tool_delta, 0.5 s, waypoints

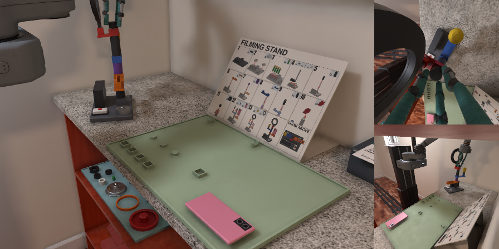R -252 180 1212, -12 98 -18, 17 19 97, 38. Camera 1386, 0 43 90, 100 1 0

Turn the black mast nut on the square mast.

R499499501492517586499
